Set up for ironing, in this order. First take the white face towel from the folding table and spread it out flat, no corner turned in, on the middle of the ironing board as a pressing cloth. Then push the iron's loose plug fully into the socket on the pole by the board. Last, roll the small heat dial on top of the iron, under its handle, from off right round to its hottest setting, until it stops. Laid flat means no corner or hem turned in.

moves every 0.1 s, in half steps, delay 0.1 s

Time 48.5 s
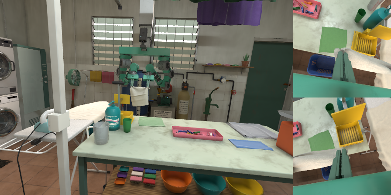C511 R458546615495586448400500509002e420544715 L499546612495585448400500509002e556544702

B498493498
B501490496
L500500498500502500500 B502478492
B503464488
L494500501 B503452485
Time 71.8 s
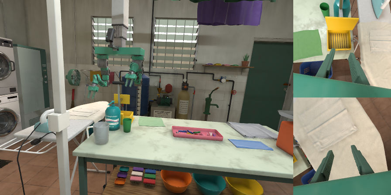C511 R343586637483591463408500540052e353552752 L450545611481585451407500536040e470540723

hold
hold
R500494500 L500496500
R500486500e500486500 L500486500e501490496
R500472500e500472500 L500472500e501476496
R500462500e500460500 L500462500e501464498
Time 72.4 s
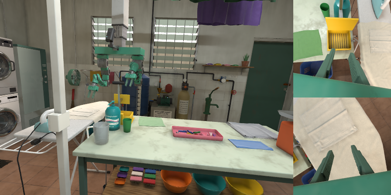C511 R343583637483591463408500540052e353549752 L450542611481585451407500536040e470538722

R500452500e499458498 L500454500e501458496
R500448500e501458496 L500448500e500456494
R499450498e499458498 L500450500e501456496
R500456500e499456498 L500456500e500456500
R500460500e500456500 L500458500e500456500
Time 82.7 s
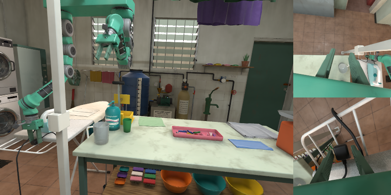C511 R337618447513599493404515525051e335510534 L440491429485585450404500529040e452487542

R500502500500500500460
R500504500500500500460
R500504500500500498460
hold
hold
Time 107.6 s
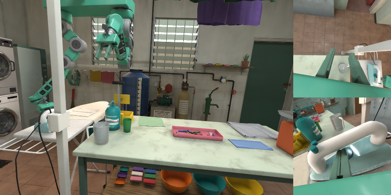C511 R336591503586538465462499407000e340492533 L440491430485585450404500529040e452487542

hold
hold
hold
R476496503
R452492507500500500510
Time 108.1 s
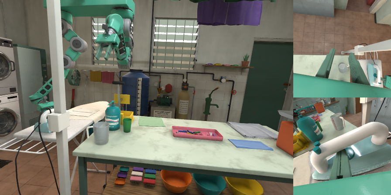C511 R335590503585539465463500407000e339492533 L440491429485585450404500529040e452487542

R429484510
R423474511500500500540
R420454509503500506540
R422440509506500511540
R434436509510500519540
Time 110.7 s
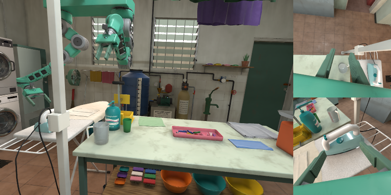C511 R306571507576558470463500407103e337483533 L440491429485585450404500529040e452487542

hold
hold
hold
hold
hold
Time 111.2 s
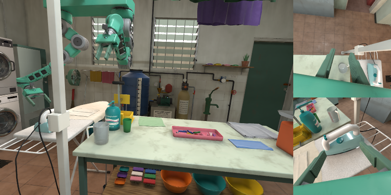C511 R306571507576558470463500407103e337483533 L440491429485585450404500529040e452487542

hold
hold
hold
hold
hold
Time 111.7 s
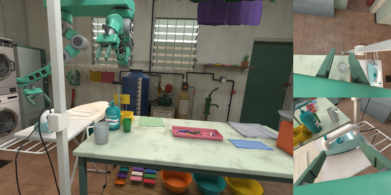C511 R306571507576558470463500407103e337483533 L440491429485585450404500529040e452487542

done
